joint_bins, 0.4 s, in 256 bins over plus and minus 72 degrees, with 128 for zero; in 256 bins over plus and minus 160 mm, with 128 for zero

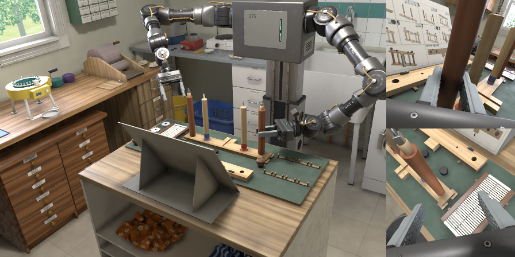R joints 101 66 -122 121 -26 -4 -98, 498 -276 202, 38 55 -74, 82 -57 0, 80. L joints 50 50 -114 103 48 7 -125, 511 171 133, 66 -75 0, -75 -66 0, 27. Torso joints 881. Base. Camera 1664 754 826, -69 -56 -46, -59 80 -8

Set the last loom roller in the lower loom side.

128 128 128 128 128 128 128 185 127 127 128 126 129 129 129 99 128 128 128 128
